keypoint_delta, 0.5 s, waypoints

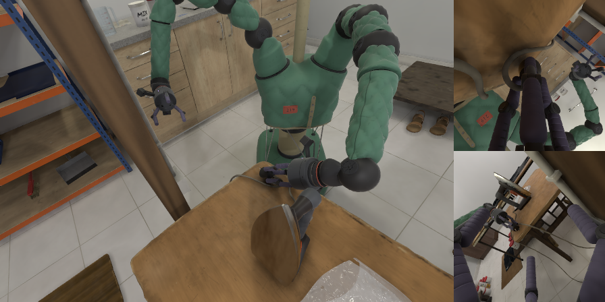R -265 408 617, 35 7 -93, -90 29 -32, 102. L 62 515 399, -66 55 51, -75 -41 -52, 27. Camera 1227, -10 70 71, 99 14 0

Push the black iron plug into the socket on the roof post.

R500500500505499501496501499 L487448512519511513480490486
